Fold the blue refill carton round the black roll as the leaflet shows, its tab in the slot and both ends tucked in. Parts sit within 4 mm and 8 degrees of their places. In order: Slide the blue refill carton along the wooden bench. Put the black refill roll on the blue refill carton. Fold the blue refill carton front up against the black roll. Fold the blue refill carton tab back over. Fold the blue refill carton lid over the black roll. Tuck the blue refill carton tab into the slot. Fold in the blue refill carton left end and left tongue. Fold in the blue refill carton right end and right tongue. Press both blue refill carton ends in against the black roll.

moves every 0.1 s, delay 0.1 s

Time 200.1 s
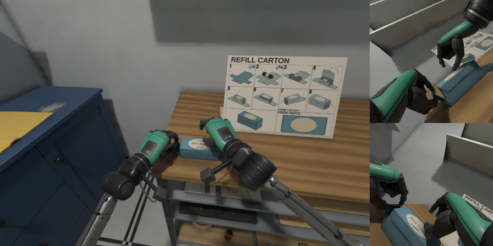C538 R512586347473570567474428565014t515526624i515567625m506543575r490540566l479539560e593591244 L489596343537564567469577444008t515469624i516436625m506456574r490460566l479461560e430608225

L506504500i499501500e499500502
L506502500e500500502
Rt499481501 L505500500e502500501
L505499501t501504501i499498500
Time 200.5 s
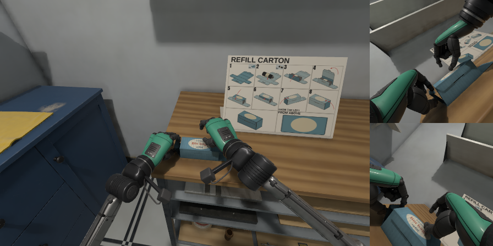C538 R512586347473570567474428565014t515526624i515567625m506543575r490540566l479539560e594591244 L491597343537564567469577444008t514469624i515436626m506456574r490460566l479461560e430608225

L505497502t502508501i499494500
L505495502t502508500i499493500e501500505
L506494502t503507500i499491500e498499507
Rt501482501 L506493502i499491501
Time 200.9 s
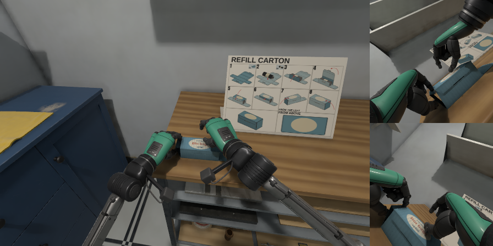C538 R513586347473570567474428565015t513526624i515567625m506543575r490540566l479539560e594591244 L492595344537564567469577444018t514478625i515434625m506456574r490460566l479461560e431608227

Rt502483501 L506494501500501500500i499491501
Rt503483501 L506496500t502499500i500495501
L504499500i501502500
Rt503483502 Lt504495500
